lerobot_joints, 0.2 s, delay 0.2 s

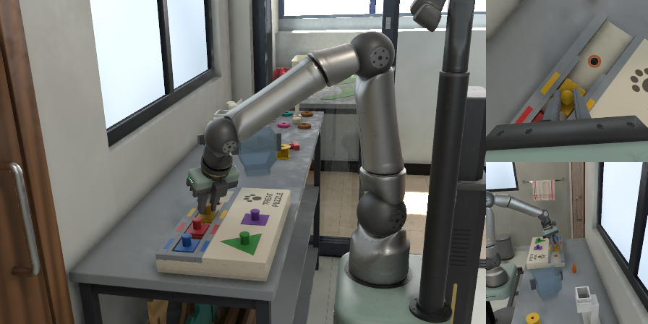R joints -40 2 -15 119 -30 55 89, 451 87 65, 30 -32 -90, -74 -68 0, 20. Torso joints 307. Camera 107 1162 569, 21 -92 -33, -98 -21 -3
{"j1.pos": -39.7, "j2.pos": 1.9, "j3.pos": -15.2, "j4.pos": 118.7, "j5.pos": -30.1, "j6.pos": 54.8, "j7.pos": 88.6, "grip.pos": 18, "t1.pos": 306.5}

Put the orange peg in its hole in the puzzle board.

{"j1.pos": -39.5, "j2.pos": 0.9, "j3.pos": -15.1, "j4.pos": 117.5, "j5.pos": -29.7, "j6.pos": 56.6, "j7.pos": 87.3, "grip.pos": 28, "t1.pos": 306.6}
